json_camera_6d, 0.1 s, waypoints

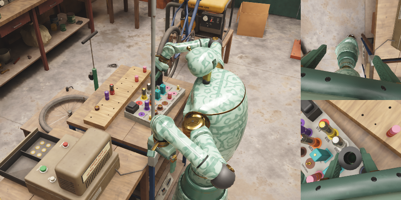R 21 -151 2144, -48 81 33, -46 -55 69, 43. L 45 255 1352, 0 77 64, -72 -44 53, 110. Base. Camera 1390, 0 -77 -64
{"right": {"position": [0.021, -0.151, 2.144], "rotation": [-0.748, -0.181, -0.638, -0.458, -0.555, 0.694], "gripper": 0.043}, "left": {"position": [0.045, 0.255, 1.352], "rotation": [-0.694, 0.463, -0.552, -0.720, -0.443, 0.534], "gripper": 0.110}, "base": [0.000, 0.000, 0.000]}

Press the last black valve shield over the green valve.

{"right": {"position": [0.020, -0.132, 2.160], "rotation": [-0.749, -0.181, -0.638, -0.456, -0.557, 0.694], "gripper": 0.034}, "left": {"position": [0.045, 0.255, 1.352], "rotation": [-0.694, 0.463, -0.552, -0.720, -0.442, 0.534], "gripper": 0.110}, "base": [0.000, 0.000, 0.000]}
